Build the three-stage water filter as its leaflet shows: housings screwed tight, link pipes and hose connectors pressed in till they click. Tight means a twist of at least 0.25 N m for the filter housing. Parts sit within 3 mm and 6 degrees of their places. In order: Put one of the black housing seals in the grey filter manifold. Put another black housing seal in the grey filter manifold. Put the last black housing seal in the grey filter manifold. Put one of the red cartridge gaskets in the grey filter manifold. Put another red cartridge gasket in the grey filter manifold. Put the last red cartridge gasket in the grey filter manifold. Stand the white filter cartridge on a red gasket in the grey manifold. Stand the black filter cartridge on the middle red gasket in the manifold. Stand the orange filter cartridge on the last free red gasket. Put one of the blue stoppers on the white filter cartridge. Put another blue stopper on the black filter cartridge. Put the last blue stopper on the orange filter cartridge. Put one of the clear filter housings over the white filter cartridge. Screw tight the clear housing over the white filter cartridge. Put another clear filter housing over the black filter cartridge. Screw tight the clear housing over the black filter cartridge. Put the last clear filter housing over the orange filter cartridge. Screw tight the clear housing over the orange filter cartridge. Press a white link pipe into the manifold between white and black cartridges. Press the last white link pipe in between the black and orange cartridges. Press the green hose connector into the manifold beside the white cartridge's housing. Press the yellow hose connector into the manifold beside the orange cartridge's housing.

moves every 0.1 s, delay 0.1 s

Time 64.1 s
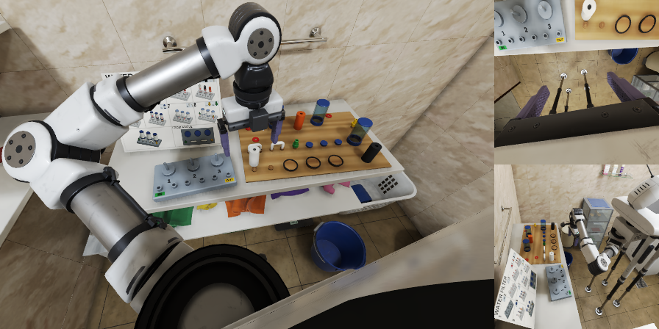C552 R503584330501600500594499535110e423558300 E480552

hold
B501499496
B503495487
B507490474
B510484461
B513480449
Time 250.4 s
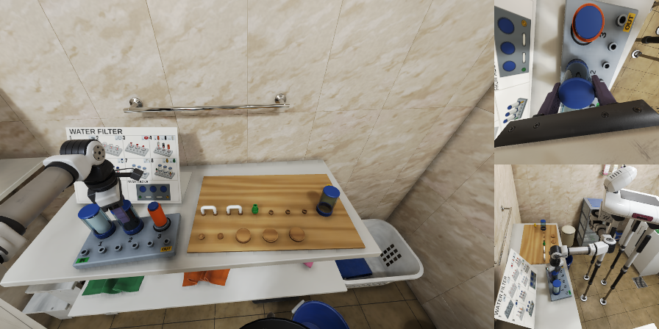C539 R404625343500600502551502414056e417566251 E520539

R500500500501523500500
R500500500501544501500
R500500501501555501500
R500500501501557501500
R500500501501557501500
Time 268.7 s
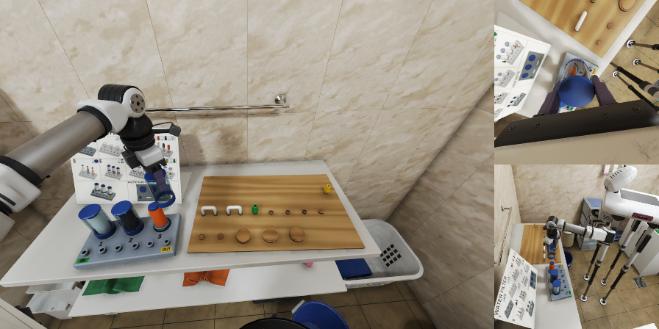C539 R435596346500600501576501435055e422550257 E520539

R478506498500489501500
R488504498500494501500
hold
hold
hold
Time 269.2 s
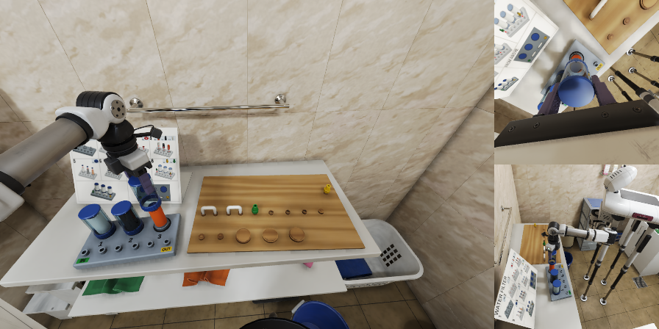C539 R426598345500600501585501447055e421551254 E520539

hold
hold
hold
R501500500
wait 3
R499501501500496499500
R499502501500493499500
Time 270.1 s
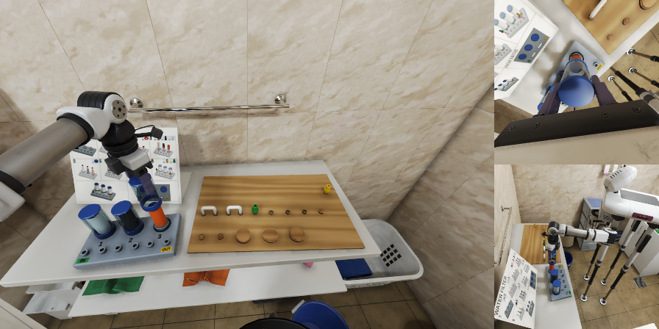C539 R426598345500600501585501447055e421551254 E520539

R499502501500492500500
R499503501500492500500
R500508501
R500515500
R500523500500500500500
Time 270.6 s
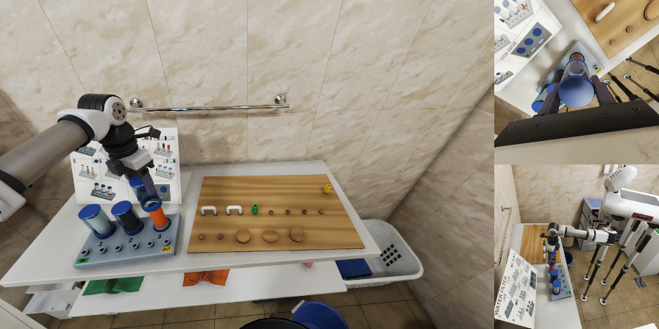C539 R426601346501600501591500457055e421551254 E520539

R500528500
R500529500
R500527500
R500522500
R500517500
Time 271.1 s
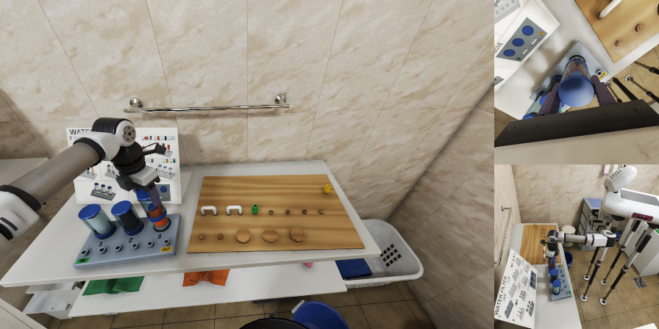C539 R426614346501600501591500457055e419557254 E520539

R500511500
R500506500
hold
hold
R500500500
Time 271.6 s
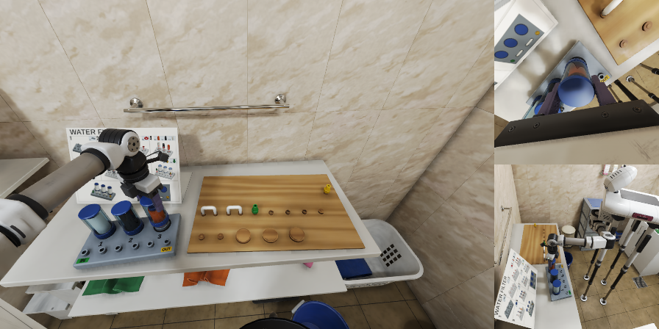C539 R426620346501600501591500458055e419559254 E520539

hold
R500501499
R500504499
R501508498500501500500
R501511499
R500511499e498509499
R500507500
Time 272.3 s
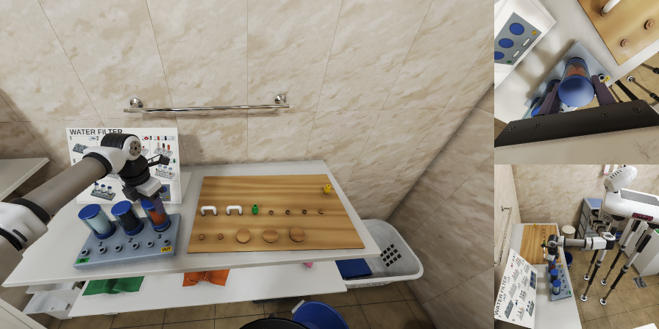C539 R426623345500600501590500457055e418561254 E520539

R500504500
hold
hold
R500504500500523500500
R500504500501547500500
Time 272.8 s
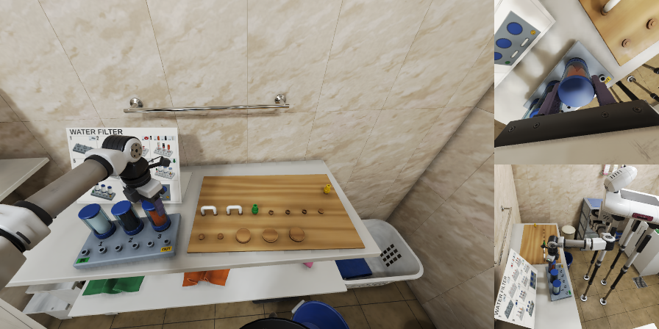C539 R426624345500600501589500454055e418562254 E520539

R500504500501557501500
R500504500501557501500
R501504499501557501500
R501503499501558501500
R501503499501558501500
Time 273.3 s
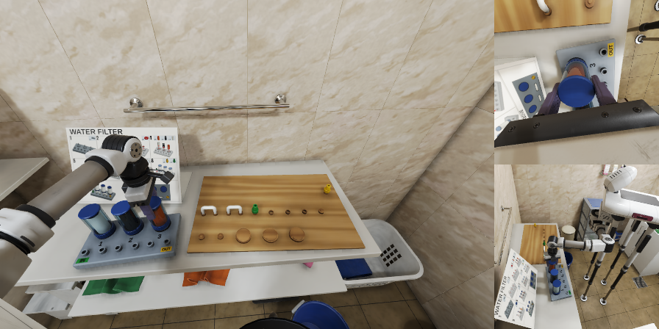C539 R426624346500600501508501400055e417566254 E520539

R501503498501558500500
R501503498501558500500e498511497
R501503497501558500500
R501503497501557500500
R501503497501557500500
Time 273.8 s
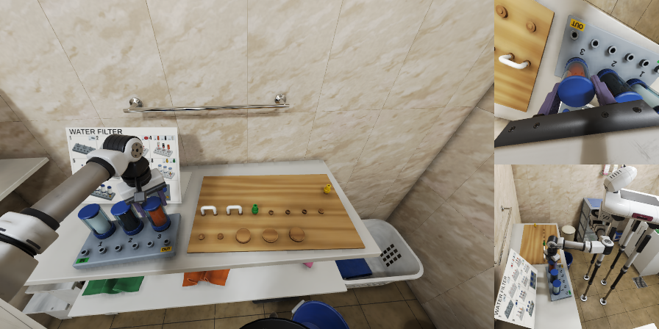C539 R426624346500600501418501443055e417569254 E520539

R500503496500558500500
R500503496500558500500
R499503496500557500500
R499503496500557501500
R498502496500557501500
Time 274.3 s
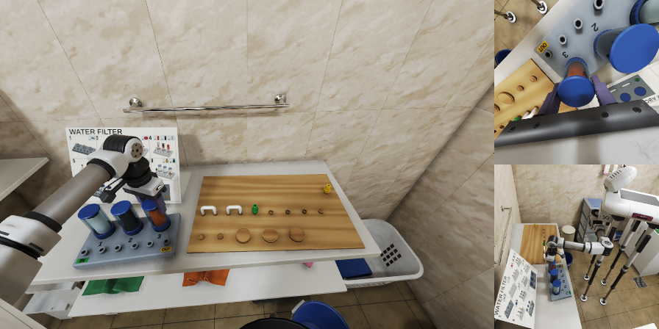C539 R426624346501600502409500541055e416572254 E520539

R498502497500557501500
R498502497501558501500e499509498
R497502497501558501500
R497502498501557501500
R497502498501557501500
